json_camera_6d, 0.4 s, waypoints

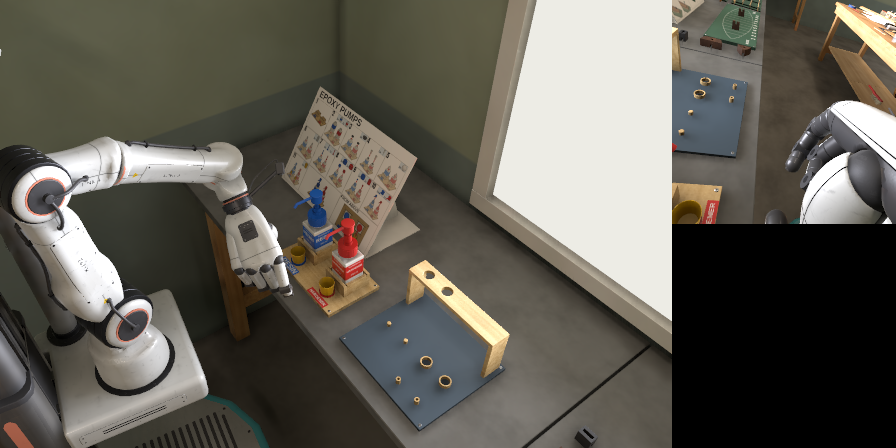R -112 125 1324, 30 66 69, 25 64 -72, 30, tips 23 31 157, 23 102 158, 9 62 105, -14 57 94, -30 56 85. Base. Camera 1942, -1 -73 -68
{"arm": {"position": [-0.112, 0.125, 1.324], "rotation": [0.919, -0.394, -0.027, 0.255, 0.643, -0.722], "gripper": 0.030, "thumb": [0.023, 0.031, 0.157], "index": [0.023, 0.102, 0.158], "middle": [0.009, 0.062, 0.105], "ring": [-0.014, 0.057, 0.094], "little": [-0.030, 0.056, 0.085]}, "base": [0.000, 0.000, 0.000]}

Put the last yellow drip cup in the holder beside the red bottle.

{"done": true}
